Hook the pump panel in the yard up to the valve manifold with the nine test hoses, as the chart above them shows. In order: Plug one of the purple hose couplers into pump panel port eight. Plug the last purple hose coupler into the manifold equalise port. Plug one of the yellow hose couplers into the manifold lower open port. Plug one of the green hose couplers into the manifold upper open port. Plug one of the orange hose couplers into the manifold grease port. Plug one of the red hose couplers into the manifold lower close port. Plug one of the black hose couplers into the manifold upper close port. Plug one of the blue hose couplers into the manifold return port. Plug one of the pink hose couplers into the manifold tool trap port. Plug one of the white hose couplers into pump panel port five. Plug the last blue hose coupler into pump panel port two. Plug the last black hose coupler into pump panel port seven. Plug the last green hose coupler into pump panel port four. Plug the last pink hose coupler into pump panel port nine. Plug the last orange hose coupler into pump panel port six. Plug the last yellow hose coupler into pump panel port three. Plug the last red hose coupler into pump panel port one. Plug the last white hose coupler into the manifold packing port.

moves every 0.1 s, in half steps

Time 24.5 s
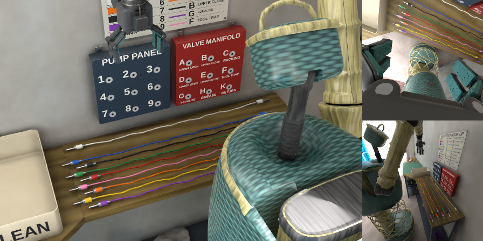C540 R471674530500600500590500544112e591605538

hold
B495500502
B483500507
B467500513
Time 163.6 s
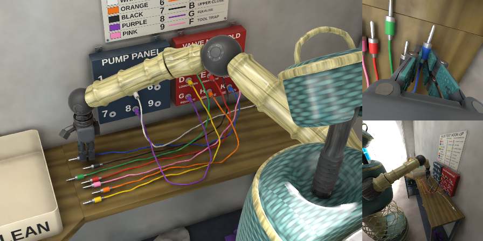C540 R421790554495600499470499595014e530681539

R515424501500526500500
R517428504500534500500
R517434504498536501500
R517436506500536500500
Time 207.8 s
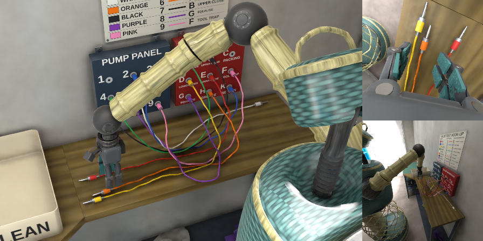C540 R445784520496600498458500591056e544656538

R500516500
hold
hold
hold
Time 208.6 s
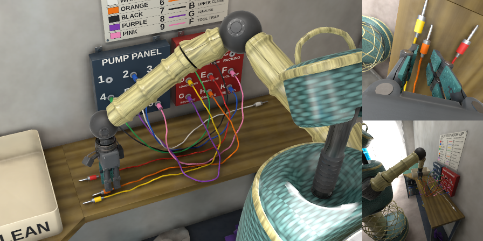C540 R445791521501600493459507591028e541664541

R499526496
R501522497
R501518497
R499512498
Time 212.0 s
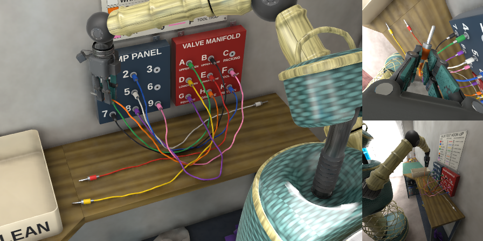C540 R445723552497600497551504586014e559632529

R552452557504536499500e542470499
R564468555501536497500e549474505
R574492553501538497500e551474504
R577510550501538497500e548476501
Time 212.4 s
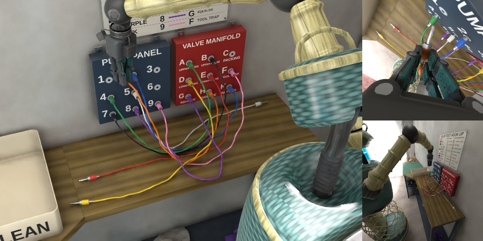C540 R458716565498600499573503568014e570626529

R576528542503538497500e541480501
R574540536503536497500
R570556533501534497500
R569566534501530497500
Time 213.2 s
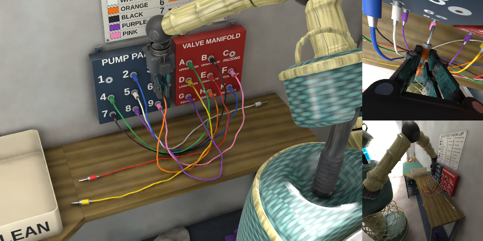C540 R486741579500600501593499537014e581625535

R511544517
R503526514
R499510509
hold
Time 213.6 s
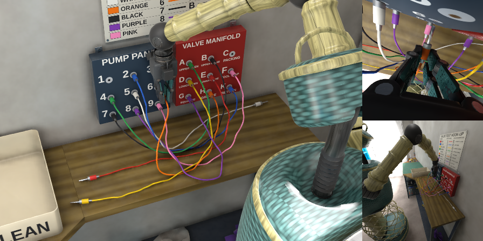C540 R487748582500600501593500537014e580628538

hold
hold
R499500503
R497502508
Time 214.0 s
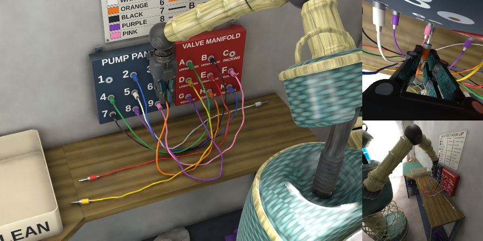C540 R487748583500600501593500537014e580628538

R495500510
R494498513
R492498514
R493500516
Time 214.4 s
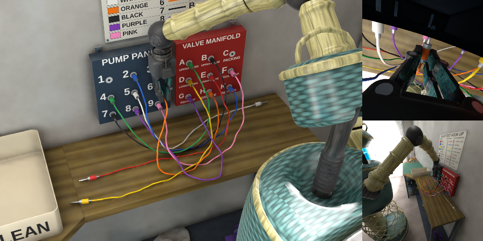C540 R486748586500600500593499537014e579630539

R493500516508500505500
R494500513518500508500
R491500516526500511500
R490500523533500513500
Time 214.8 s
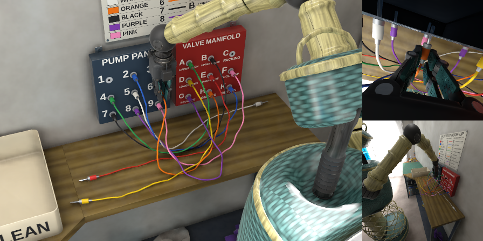C540 R485749588495599512593500537015e578627536

R488500530528500511500
R486498535521498509500e486488480
R485496538e492496490
R486496531510500505500e492500495
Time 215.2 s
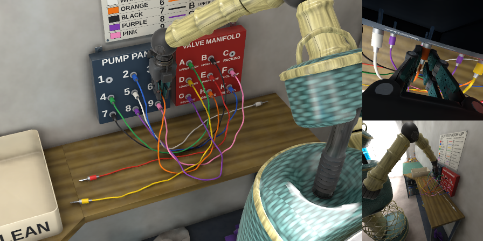C540 R484750590492598520593500537014e575625531

Re492500497
R489496526
R492496518506498504500
R495496508503498503500
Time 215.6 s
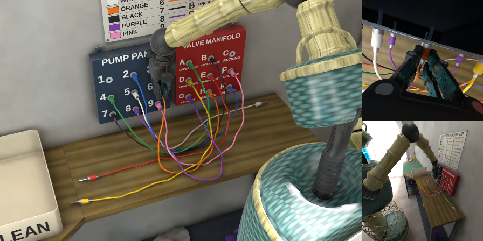C540 R484750590493598520593499537014e575625532

R498496505503500501500
R499496503503500501500
hold
R499496503
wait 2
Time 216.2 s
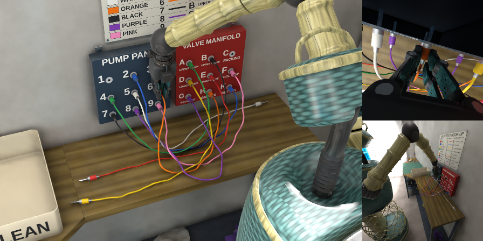C540 R484750590493598520593499537014e575625532

R499496503503500501540
R499496503503500501540
R499498503501500502536
hold
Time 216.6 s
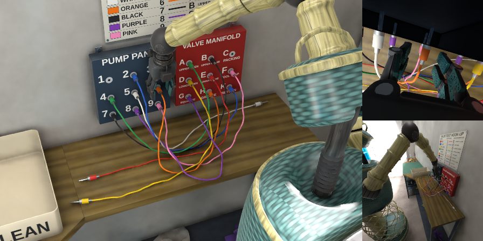C540 R484749591492598520593500537055e576624532

hold
hold
R500488496
R502468493
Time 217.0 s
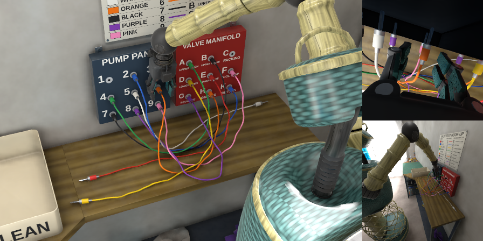C540 R484748590492598520593500537056e576624531

R501442485500496500500
R495420476500492500500
R488410462499486498500
R477410451497478499500e534476483
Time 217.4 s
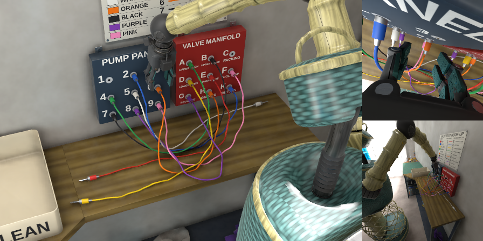C540 R483733585491598520591500542056e582618526

R466422440497472497500e526484490
R458438430497470497500e509490490
R448454421495470498500e494494490
R441470413495470498500e482500492
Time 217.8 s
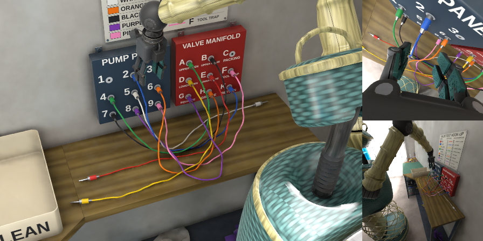C540 R474719571489598515579500561056e584615523

R438486412497470497500e472506494
R439502414497470497500
R439512414497470497500
R439522414497468497500
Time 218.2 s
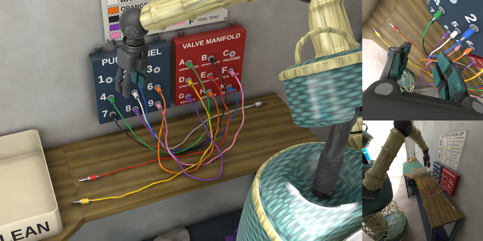C540 R461718552488599511564499577056e576616521

R440534416497468497500
R444542421497470497500e448530505
R447550424497470497500
R449556428497470497500
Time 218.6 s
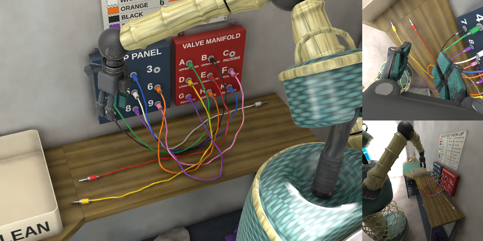C540 R448727535489599506544499590056e565622521

R451564429497470497500
R455570434497470497500
R458578441499468496500e441548508
R463584448499468498500e442554510
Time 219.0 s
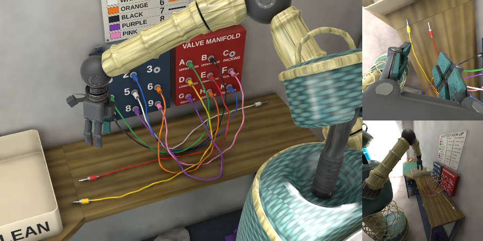C540 R438742520492600503522499598056e551631521

R469588452499470498500e443556509
R473592457499470496500
R478596466499472496500
R484602474499476498500
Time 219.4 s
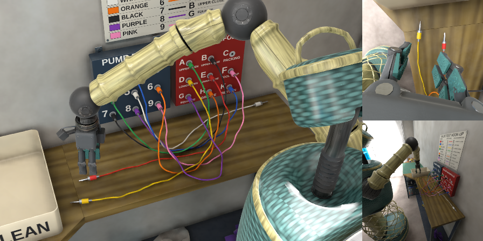C540 R432762511495600500500500600056e539644523

R487596482500484500500e457556506
R491586487500492500500e465550505
R497574493e472540500
R499560496e478530500
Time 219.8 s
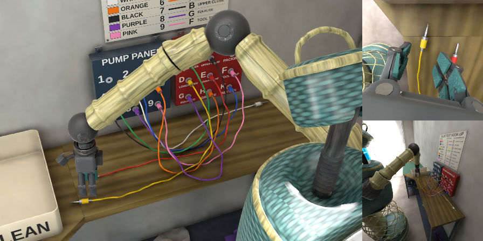C540 R430781508495600499492500600056e530655523

R499538498e487518501
Re496506500
R502502499
hold
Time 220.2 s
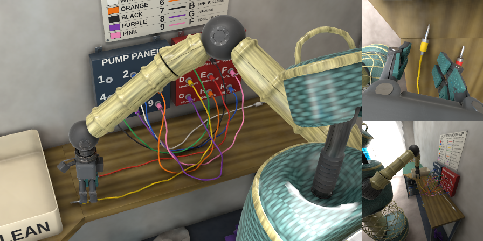C540 R430786508495600499492500600056e529658524

hold
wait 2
R501500502
hold
hold
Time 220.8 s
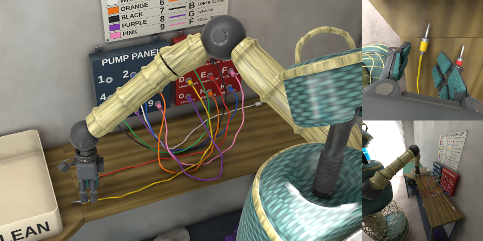C540 R430787508495600500492500600056e529658524

hold
R499512498500494500472
R497526499500488500500
R497532499500488500500
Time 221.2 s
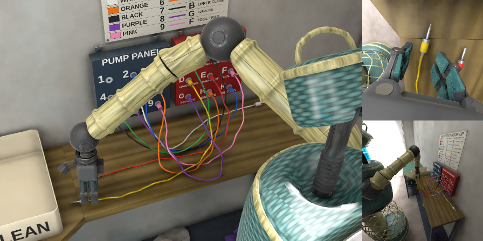C540 R430789508495600499488500599040e528660524

R498530501500490500500
R497526499
R499522498
R500518500
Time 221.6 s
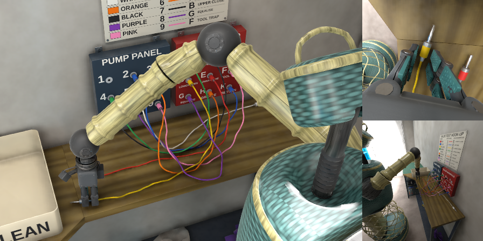C540 R429795508495600499483500599028e526664525

R500512500
R500506500
hold
hold
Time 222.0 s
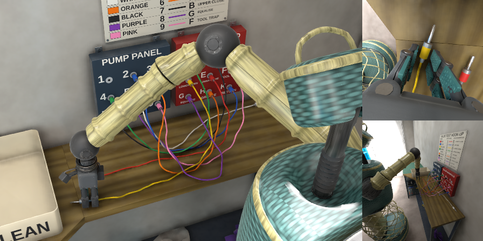C540 R429796508495600499483500599028e525664525

R500506500501500502490
R500506500501500502490
R500506500500500500477
hold
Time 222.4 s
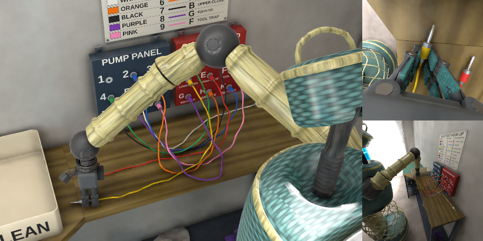C540 R429796508496600499483500599018e525664524

hold
R500504500501500502500
R500504500
hold
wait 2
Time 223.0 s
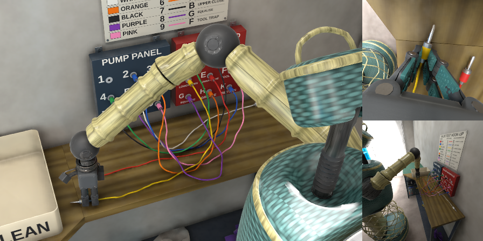C540 R429796508495600499483500599014e525664524

R500482504e508492505
R499456509e518480508
R496424517500506500500e528464506
R492404524500512500500e531456503
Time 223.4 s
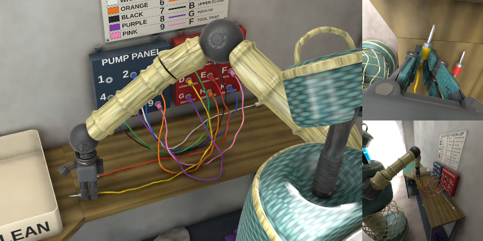C540 R429788510495600500485500599014e529660525

R490396534500520500500e532452499
R490398540500528500500e528454496
R489398545500534500500
R490398547500536500500
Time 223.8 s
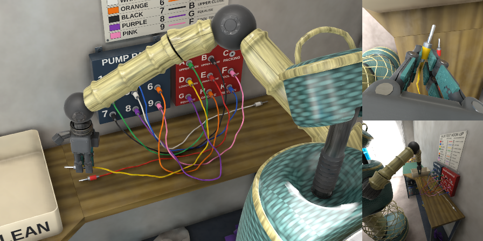C540 R427765518494600501505500600014e535649524

R493400548499536498500
R497402553499536498500e523466493
R500404556500536500500e526468494
R505404558500536500500e525468493
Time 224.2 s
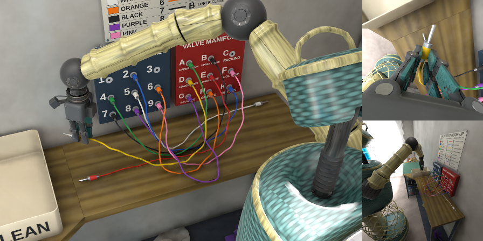C540 R426744530495600502531500595014e540641522

R512406560500536500500e528468494
R520410563502534499500e531468497
R532418567502534499500
R544426569500536500500
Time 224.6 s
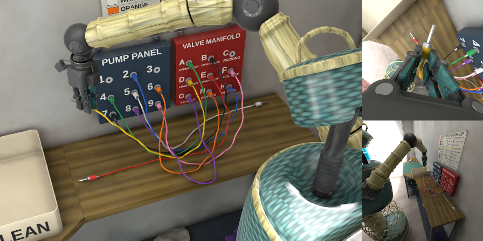C540 R431724543496600503555500583014e547634521

R559436570500536500500
R571450567500536500500
R582466563500536500500e564464510
R589480560499536498500e567466513
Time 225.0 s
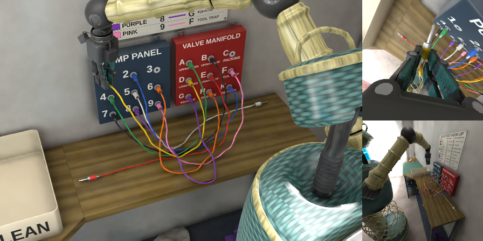C540 R445713558496600504576501565014e560626523

R597498557501536497500e566468511
R597508553502534499500
R597522546500530500500
R596530544499526498500
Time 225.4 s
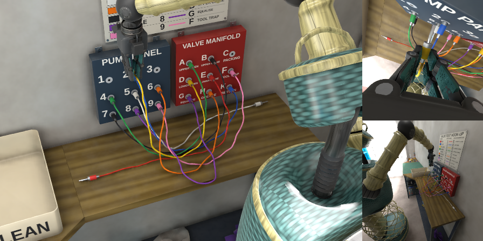C540 R466715569497600505590501544014e575619525

R591542542499516498500e556490517
R581548537e552500525
R564550533e540506525
R546544530e524510523
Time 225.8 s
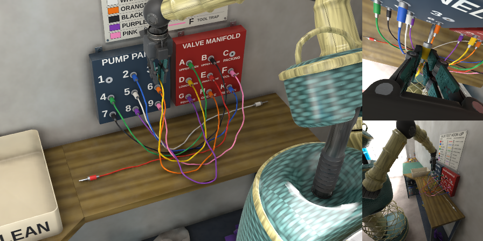C540 R484725578498600504593501538014e586619529

R525534525e509512518
R508522521e499512513
R502510510e496506506
Re498500501
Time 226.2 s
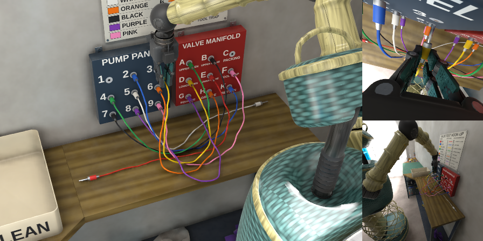C540 R488730582498600504593500538014e587621532

R500498500
hold
R498500501500502500500
R499498503
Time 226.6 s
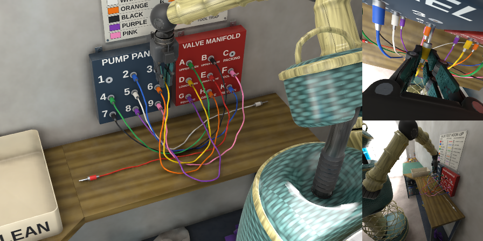C540 R487730582498600505593500537014e586621532

R498496505
R495498510
R494500513
R492500514
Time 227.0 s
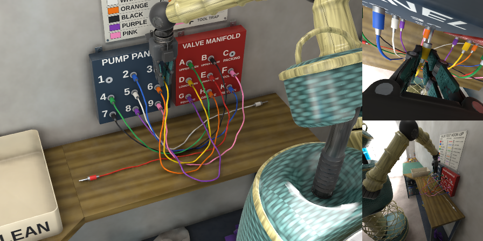C540 R487730584498600504593500537014e586622533

R491498516503500501500
R492498514508500503500
R495500515515500505500
R491500521523500508500
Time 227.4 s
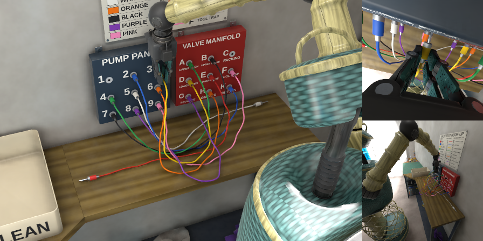C540 R486731586497600508593500537014e584622532

R489500528528500511500e495476470
R488498530526500511500e494482472
R486496535521498509500e491490482
R483496541e489496489
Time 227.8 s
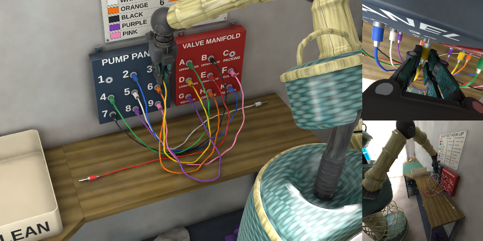C540 R485731588493598520593499537014e583619528

R482496541e490500497
R487496528508500505500
R489496526
R493496516506500504500
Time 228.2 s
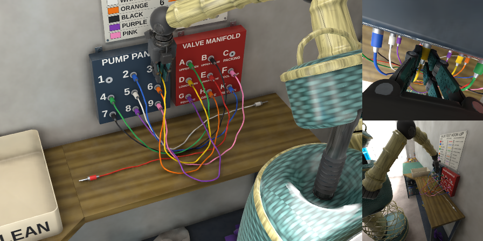C540 R484731590493598521593499537014e582620529

R497496508503500503500
R497496503
R498496501
R498496501503500501500
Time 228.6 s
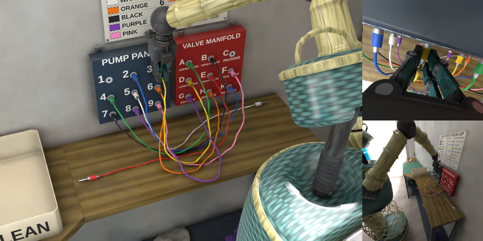C540 R484731590492598520593500537014e583619529

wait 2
R501496502503500501540
R501496502503500501540
R500496500503500501540
R499500498503500501528
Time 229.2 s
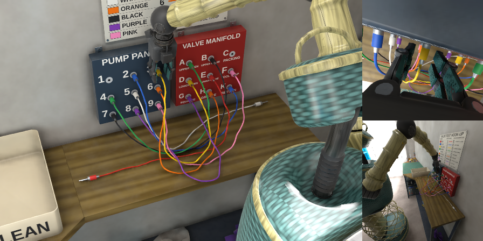C540 R484731591492597521593500537053e583619528

hold
hold
R499496498
R500478489
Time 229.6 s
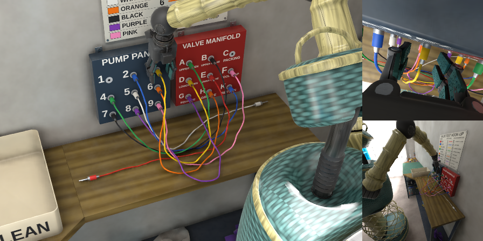C540 R484731590491597522593500537056e583618527

R496460474500496500500
R483450451497488499500
R470454434497478497500e512488487
R459470432497470497500e506496498
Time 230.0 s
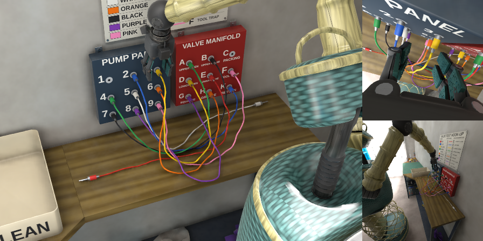C540 R481721581490598520589500545056e585615524

R453488434497464497500e497506508
R450502436495462498500
R447512439495464498500
R445520442497464497500
